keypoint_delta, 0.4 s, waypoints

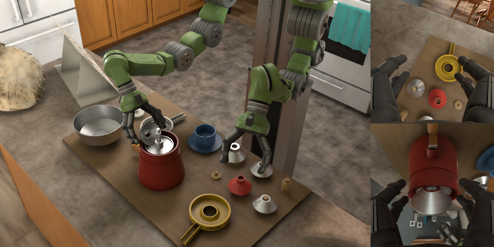R -141 883 1057, 39 83 -41, 72 0 69, 96, tips 19 -56 147, 18 57 147, -18 57 147, -18 -57 147. L 154 817 833, -26 77 -59, -91 1 41, 93, tips 18 55 147, 18 -54 147, -18 -54 147, -18 54 147. Base. Camera 1057, -1 63 78, 100 1 0

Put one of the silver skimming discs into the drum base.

R500501503499499501497500491t500499500i500499499m500500499r500500499 L500500500496500503504499499t500500500i500500500m500500500r500500500 B500500500
